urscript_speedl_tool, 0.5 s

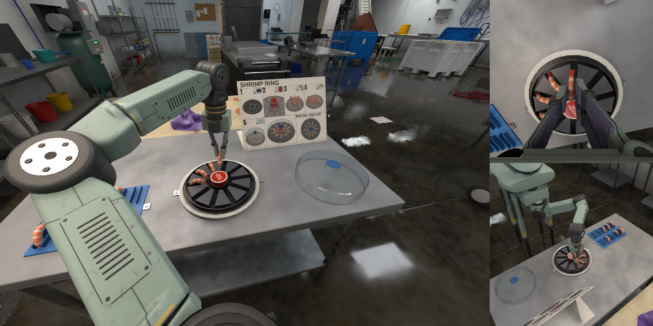R -88 357 506, -1 100 0, 99 1 -10, 12. Base. Camera 1313, 0 63 78, 100 0 0

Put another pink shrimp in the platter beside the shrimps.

speedl(in_tool([0.004, 0.006, 0.041, 0.00, 0.00, 0.00]), a=5)
rq_move(240)
set_base([0.000, 0.000, 0.000])
